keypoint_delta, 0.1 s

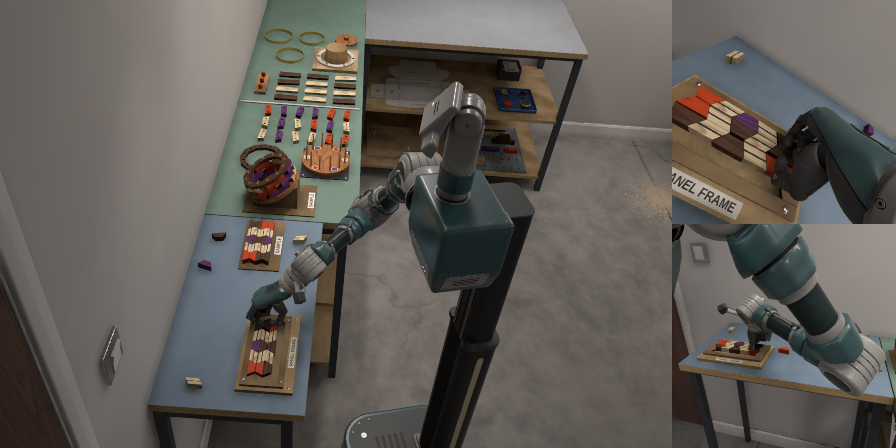R -113 1403 1138, -2 99 -17, -100 -2 0, 7, tips 18 31 107, 18 60 108, 7 45 63, -10 43 56, -22 42 51. Base. Camera 1433, 4 67 74, 100 -5 0

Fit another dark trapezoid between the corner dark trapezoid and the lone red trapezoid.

R500493502505501500496501499t500498500i500502500m500499500r500500500l501500500 B500500500
